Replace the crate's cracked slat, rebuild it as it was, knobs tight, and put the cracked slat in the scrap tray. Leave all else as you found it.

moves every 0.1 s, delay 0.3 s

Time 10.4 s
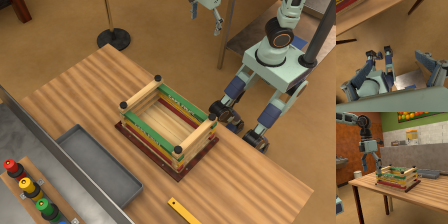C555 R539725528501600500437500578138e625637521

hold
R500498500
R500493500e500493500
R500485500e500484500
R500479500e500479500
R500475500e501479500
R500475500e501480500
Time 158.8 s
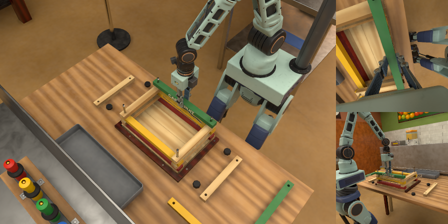C555 R514751445500600500569499572027e566610457

R504468494500497500500
R513476479500490499500
R523485464500483499500
R530493454501479500500
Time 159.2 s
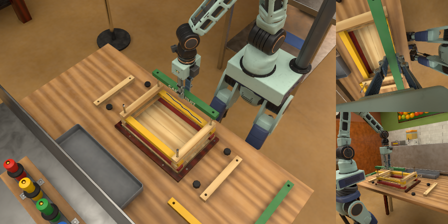C555 R515736444500600500568500573027e577606465

R533498450500477500500
R533502449499476500500
R534505448499476499500
R534507448499476499500
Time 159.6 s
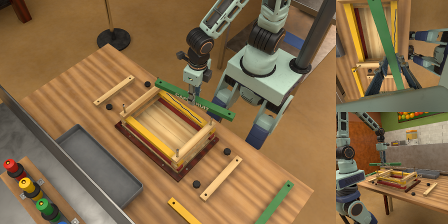C555 R527732426500600501544499590027e582606466

R534509448499476499500
R534511449499476499500
R533513449499476499500
R532516449499477500500
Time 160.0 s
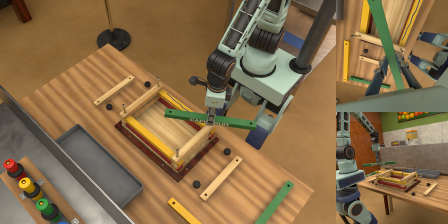C555 R541734404500600501509499600027e581607457

R532518450499477500500
R532520451499477500500
R530523452499478499500
R529527454499479499500
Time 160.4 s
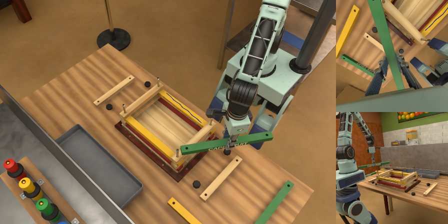C555 R556741382500600501473499596027e579612442

R528532456499479500500
R526537459499481500500
R523543463499484500500
R517549472499488500500
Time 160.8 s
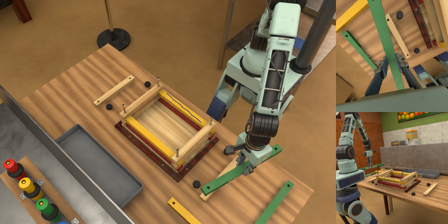C555 R568753362500600502444499583027e578622424

R511551482499491500500
R504544491
R499532497
R498521500
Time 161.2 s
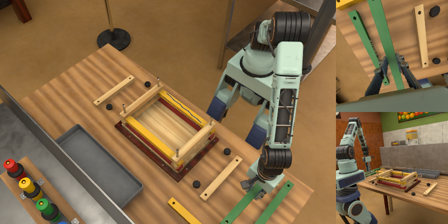C555 R577773350500600502428498570027e578637407

R499513501
R500506500
hold
hold
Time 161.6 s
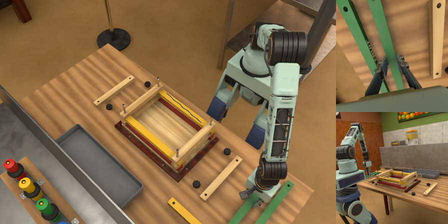C555 R577784349500600501428499569027e578643402

R500500500
hold
hold
hold
R500500500500500500525
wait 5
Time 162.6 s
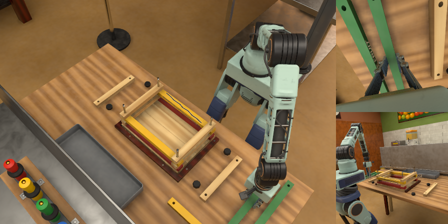C555 R577784349500600501428499569027e578644402

hold
hold
R500496500
R500485500
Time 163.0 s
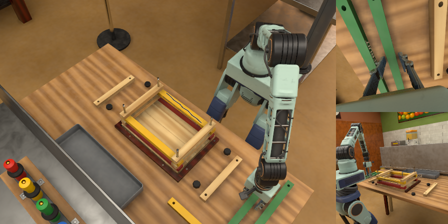C555 R577784349500600501428499569052e578644402

R496474504
R488465512
R478463522
R467467532500500500500
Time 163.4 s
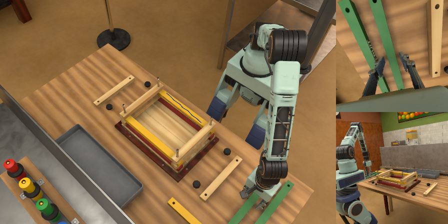C555 R576778349500600501428499569052e578640405

R460473539
R458477542
R457480543
R457483543
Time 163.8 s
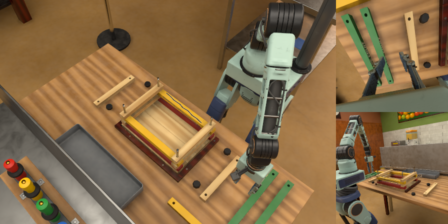C555 R564764362500600500428500569052e572627419

R457484544
R457485544
R457486542
R458488541
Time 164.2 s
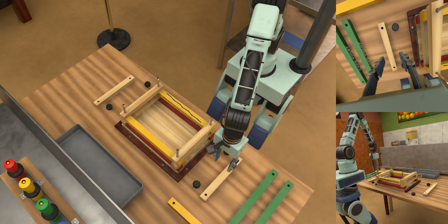C555 R545755381500600500428500569052e566618434

R465490535
R475493525
R486496514
R494499506
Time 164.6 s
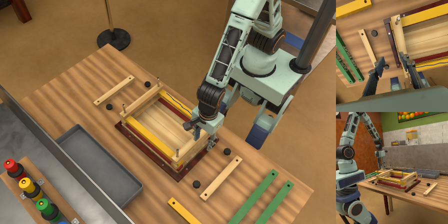C555 R528750398501600500428500569052e563615446

hold
hold
R500500499500500500500
hold
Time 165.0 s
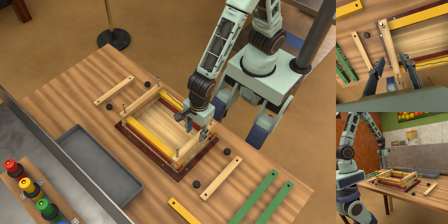C555 R524749402500600500428500569052e562614448

hold
R501508500
R501515500
R500521499
R500523500
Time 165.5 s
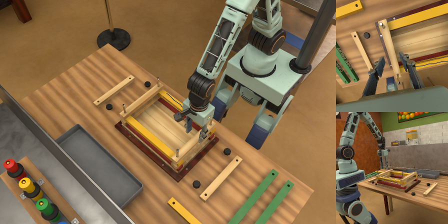C555 R524749402500600500428500569052e562614447

R500521500
R500516500
R500509500
hold
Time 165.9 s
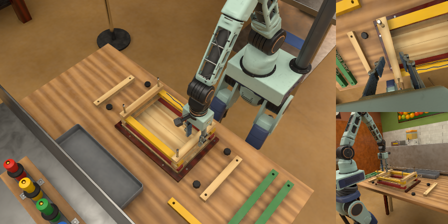C555 R524759402500600501428500569052e557618442

hold
R500499500500500500460
R500500500500500500460
R500500500500500500460
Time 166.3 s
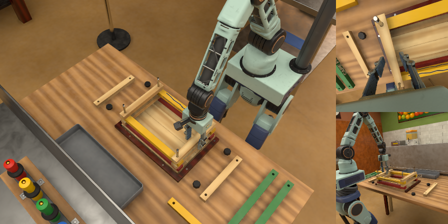C555 R524762402500600501428500569052e556619441

R500500500500500500460
R500500500500500500467
hold
hold
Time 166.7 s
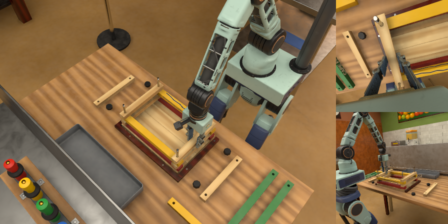C555 R524762402500600501428500569028e556619441

hold
hold
hold
R500488500
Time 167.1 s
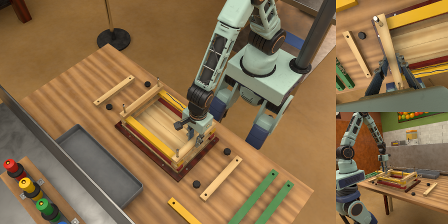C555 R524762402500600501428500569027e556619441

R500475500
R500464500
R500460500
R500459500
R501462499
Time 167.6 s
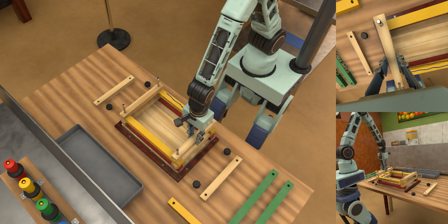C555 R524753402500600500428500569027e561615446

R505474494
R512491487
R523509475
R532522466
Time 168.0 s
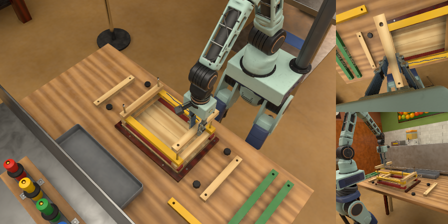C555 R525737401500600500428500569027e568611453

R537530462
R538534461
R538536461
R537538462
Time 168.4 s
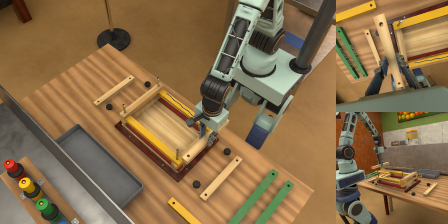C555 R537745388500600501428499569027e567614443

R536539463
R535540465
R530539469
R524538475
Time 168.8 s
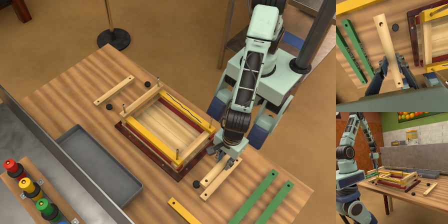C555 R553761371500600501428499569027e568623425

R514533485
R505527495
R500519499
R499513501
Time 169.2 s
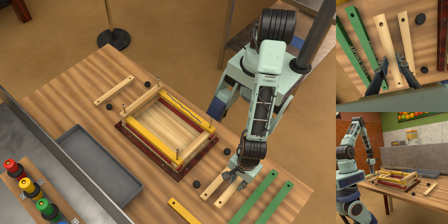C555 R564778361500600502428499569027e571635410

R500507500
hold
R500501500
hold
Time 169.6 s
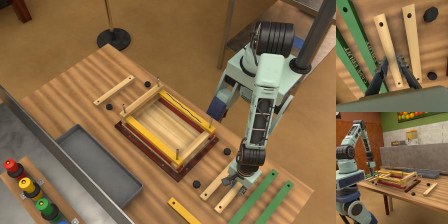C555 R564784361500600501428499569027e570639407

R500500500
hold
hold
hold
R500500500500500500525
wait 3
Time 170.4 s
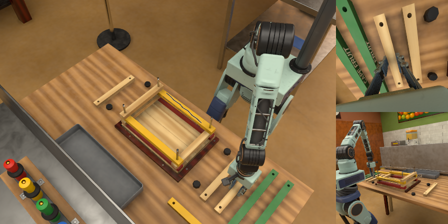C555 R564784361500600501428499569028e570639407

hold
hold
R500499500
R500490500
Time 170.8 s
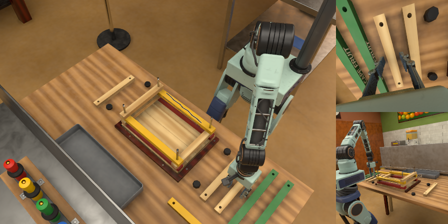C555 R564784361500600501428499569052e570639407

R500478501
R494463507
R486453514
R475454524
R465463533
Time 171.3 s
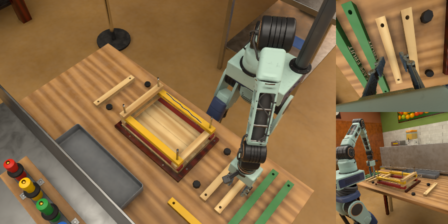C555 R563775361500600500428500569052e570633413

R459471540
R457477542
R456482543
R454486544
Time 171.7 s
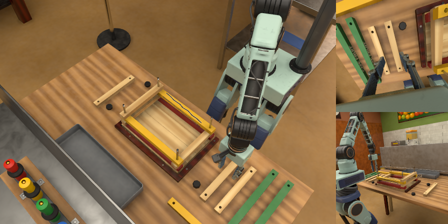C555 R549758375500600500428500569052e567621430

R454489545
R455490545
R455492543
R454494545
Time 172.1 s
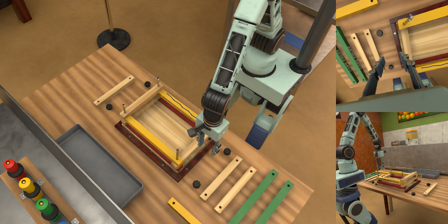C555 R530751394501600500428500569052e562616443

R454495545
R454495545
R454497544
R454499545
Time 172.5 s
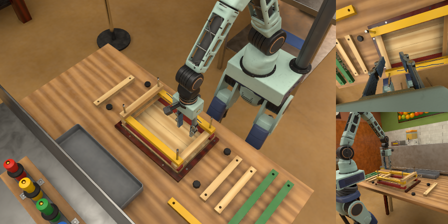C555 R511748413501600500428501569052e557614452

R454500544
R454501544
R455503544
R458504542
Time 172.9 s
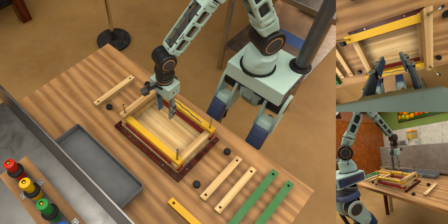C555 R491747432501600500428501569052e549617459

R466504534
R476503523
R488502511
R496501504
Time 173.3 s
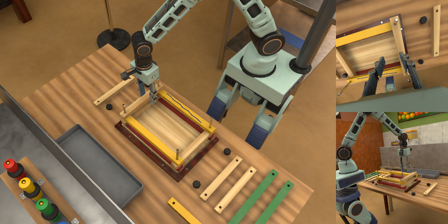C555 R473749450501600500428501569052e539622465

hold
hold
R500507500
R499515500
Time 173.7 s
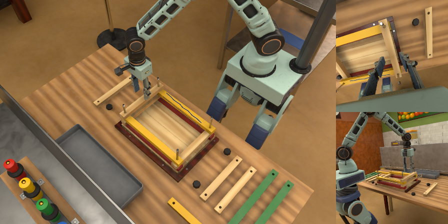C555 R470749453501600500428500569052e537624466

R499521500
R500523500
R500521500
R500516500
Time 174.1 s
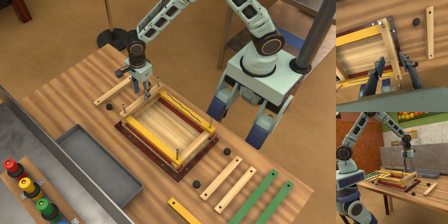C555 R470755453501600500428500569052e534626466

R501508500
R501503500
hold
R500500500500500500460
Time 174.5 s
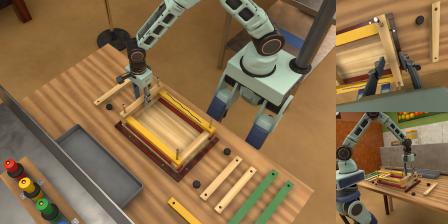C555 R470762453501600500428500569052e531629465

R500500500500500500460
R500500500500500500460
R500500500500500500460
hold
